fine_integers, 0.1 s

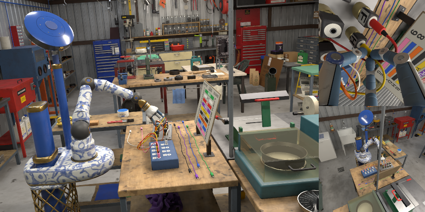R 564 222 1027, 68 -14 -72, 71 -11 70, 8, tips 0 -18 146, 8 1 143, -9 1 143. Base. Camera 471 -1662 1685, 3 96 -27, 100 -6 -7
56384,22188,102745,18828,15910,6181,759,0,-1841,14640,823,91,14273,-860,128,14261,0,0,0

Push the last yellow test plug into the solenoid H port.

56310,22196,102353,18852,15946,6143,819,0,-1764,14614,-926,-354,13186,777,-314,13298,2,-1,0
